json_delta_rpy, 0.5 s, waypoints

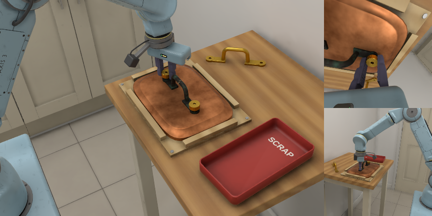R 548 59 50, 0 0 -100, -50 87 0, 24. Camera 198 -744 709, 29 69 -67, 89 -45 -8

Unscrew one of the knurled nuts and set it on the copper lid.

{"arm": {"position": {"x": -7.3, "y": -9.8, "z": 0.0}, "rotation": {"roll": 0.0, "pitch": 0.0, "yaw": 62.0}, "grip": 0.20}}
